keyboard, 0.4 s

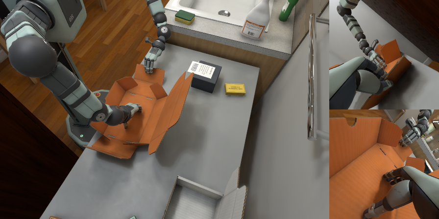R -145 758 440, 0 100 0, 38 0 92, 80, tips 13 -7 104, 18 85 105, 3 86 105, -11 85 102. L -81 733 695, -20 87 -45, 36 49 80, 0, tips 12 -34 104, 16 -45 105, 2 -44 106, -11 -42 103. Base. Camera 773, 0 84 54, 100 0 0

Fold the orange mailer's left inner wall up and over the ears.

R> x2 L> a1 r3 s2 i1 l1
